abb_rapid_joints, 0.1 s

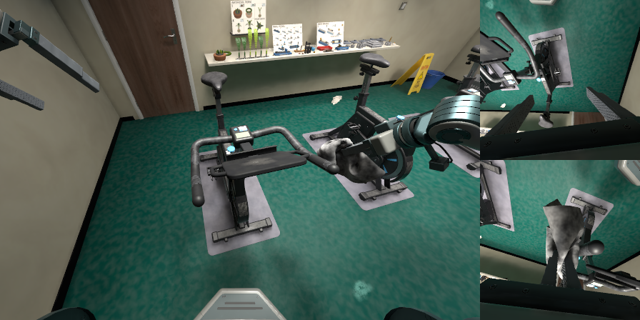R joints 104 80 -101 134 71 -63 32, 545 -360 1113, 55 17 -82, -42 90 -9, 11. L joints 99 71 -54 120 -81 104 -116, 508 396 1326, 45 -12 -88, -18 96 -22, 128. Torso joints 785. Base. Head 0 47. Camera 133 0 1510, 68 0 -73, 0 -100 0
T_ROB_R: MoveAbsJ [104.5,79.8,-101.1,133.7,71.5,-63.0,32.4], vmax, fine, tool0;
T_ROB_R: g_MoveTo 10.9;
T_ROB_L: MoveAbsJ [99.1,71.4,-53.9,119.6,-80.8,104.2,-116.4], vmax, fine, tool0;
T_ROB_L: g_MoveTo 128.0;
Set_torso [785.5];
Set_base [0.0,0.0,0.0];
Set_head [0.0,47.0];

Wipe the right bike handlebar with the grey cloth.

T_ROB_R: MoveAbsJ [109.7,70.3,-99.4,131.7,85.3,-78.8,30.1], vmax, fine, tool0;
T_ROB_R: g_MoveTo 5.6;
T_ROB_L: MoveAbsJ [99.1,71.4,-53.8,119.6,-80.7,104.2,-116.4], vmax, fine, tool0;
Set_base [-0.1,0.2,0.0];
